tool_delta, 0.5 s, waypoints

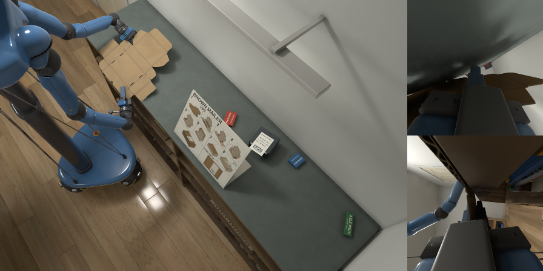R -507 1577 1107, -15 -14 98, 20 96 17, 11. L -431 1543 1399, 67 50 -56, 73 -58 36, 0. Base. Camera 1574, -2 89 45, 100 2 0

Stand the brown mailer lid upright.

R497500500498500500521 L500500500500500500501 B500500500
